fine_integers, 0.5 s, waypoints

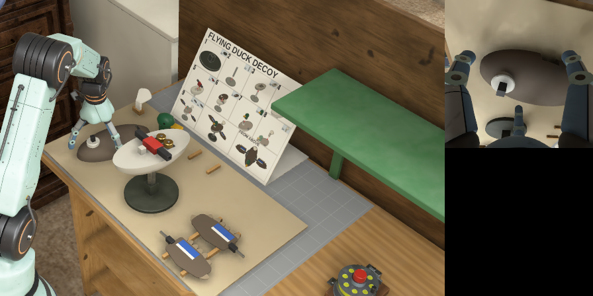R 391 262 43, 1 1 -100, 94 -35 1, 142, tips 0 -83 146, 72 41 146, -72 41 146. Base. Camera -365 -949 1268, 54 52 -66, 72 -69 6
39134,26161,4310,-25838,-17858,-192,14210,0,-8297,14577,7164,4125,14637,-7179,4110,14617,0,0,0

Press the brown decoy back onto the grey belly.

38153,25701,4496,-23917,-20332,-121,14210,0,-8332,14551,7155,4121,14645,-7257,4131,14620,3,17,0
